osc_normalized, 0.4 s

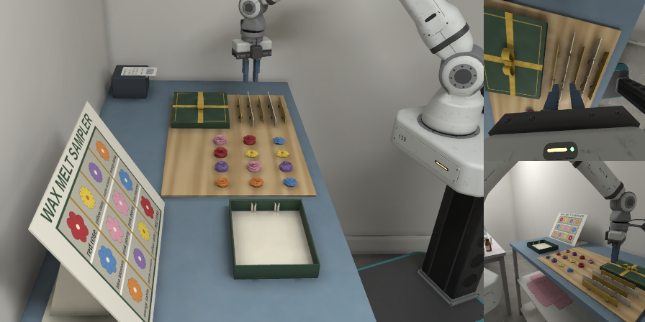R 470 -417 127, -1 0 -100, -100 5 2, 20. Base. Camera 1107 925 721, -36 -78 -51, -92 40 4

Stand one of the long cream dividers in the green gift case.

[0.011, -0.008, -0.144, 0.007, -0.006, -0.341, 0.63, 0.000, 0.000, 0.000]
